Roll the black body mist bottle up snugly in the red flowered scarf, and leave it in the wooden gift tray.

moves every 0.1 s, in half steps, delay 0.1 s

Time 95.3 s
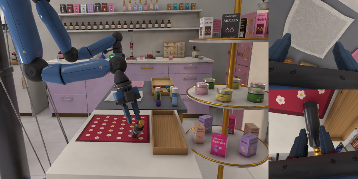C514 R495583436524596486592482534027e401530443 L471558590500600500480500598094e401524561

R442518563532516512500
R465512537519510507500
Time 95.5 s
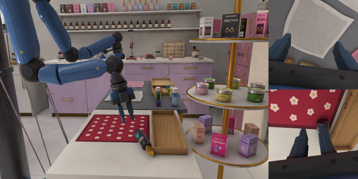C514 R489585443520598497595482526027e397530443 L471558590500600500480500598094e401524561

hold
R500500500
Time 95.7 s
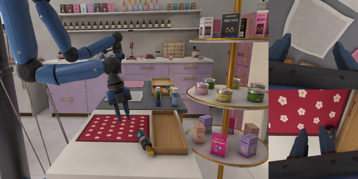C514 R487586445519598499595482524027e397530443 L471558590500600500480500598094e401524561

hold
R502500498500500500507
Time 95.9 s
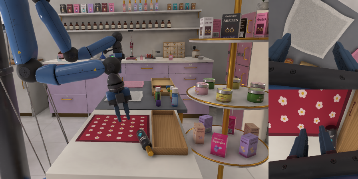C514 R487586444518598499595482524027e397530443 L471558590500600500480500598094e401524561

R518502487501500506500
R541506474500502512516
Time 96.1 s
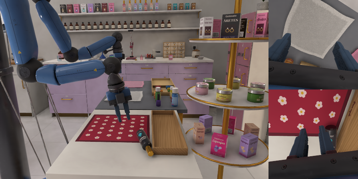C514 R489586443517599500596484524027e399530443 L471558590500600500480500598094e401524561

R557508464500504516500
R565510458501504520521
